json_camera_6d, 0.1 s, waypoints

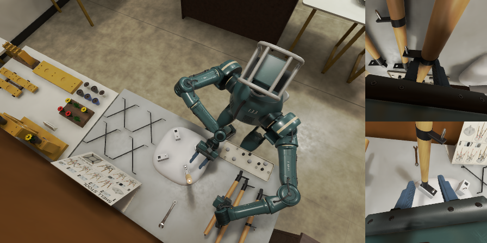R 72 226 1063, -57 77 30, -82 -56 -12, 50. L 239 438 1102, 28 3 96, -81 -53 25, 27. Base. Camera 2003, -6 -40 -91
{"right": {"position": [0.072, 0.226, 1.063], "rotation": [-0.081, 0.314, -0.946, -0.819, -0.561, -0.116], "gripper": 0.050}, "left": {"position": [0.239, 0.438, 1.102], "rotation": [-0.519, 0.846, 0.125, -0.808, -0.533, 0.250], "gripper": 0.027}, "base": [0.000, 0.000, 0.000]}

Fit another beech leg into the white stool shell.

{"right": {"position": [0.078, 0.210, 1.067], "rotation": [0.035, 0.389, -0.921, -0.843, -0.484, -0.236], "gripper": 0.050}, "left": {"position": [0.240, 0.426, 1.080], "rotation": [-0.631, 0.767, 0.113, -0.730, -0.637, 0.248], "gripper": 0.001}, "base": [-0.001, 0.000, 0.000]}
